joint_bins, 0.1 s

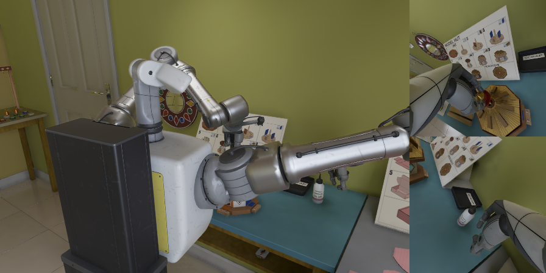R joints 105 95 -121 121 95 -26 5, 577 -402 97, 0 0 -100, 82 58 0, 8, tips 17 33 122, 18 68 124, 7 47 80, -11 44 71. L joints 120 29 -86 130 93 -96 154, 450 -58 203, 0 0 -100, -86 -52 0, 18, tips 16 -32 134, 26 -66 135, 7 -65 136, -11 -47 60. Torso joints 571. Base. Camera -507 -497 650, 81 48 -33, 50 -86 -3

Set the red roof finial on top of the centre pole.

128 128 128 128 128 128 128 20 128 128 128 128 128 128 128 128 128 128 128 128 127 127 127 129 126 128 129 6 128 128 128 128 128 128 128 128 128 128 128 128 128 128 128 128
